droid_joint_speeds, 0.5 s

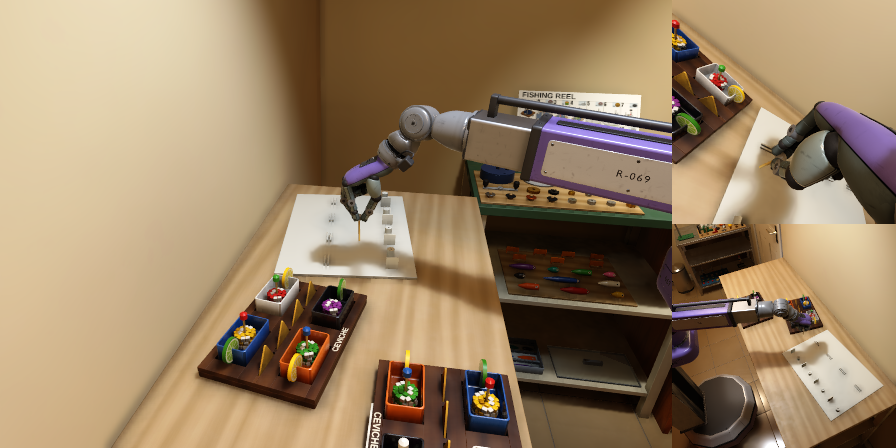R joints 19 92 86 13 -58 -22, 697 -166 149, 0 0 -100, 100 0 0, 3, tips 15 38 122, 23 53 121, 6 59 124, -8 29 65, -17 31 57. Torso joints 687. Base. Camera 536 736 599, 20 -86 -46, -97 -23 1

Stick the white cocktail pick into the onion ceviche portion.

[-0.46, -0.01, -0.036, -0.42, 0.09, 0.71, 1.00, 0.000, 0.000, 0.000, 0.000, 0.000, 0.000, 0.000, 0.000, 0.000, 0.000, 0.000, 0.000, 0.000, 0.000, 0.000, 0.000, 0.000, 0.000, 0.000]
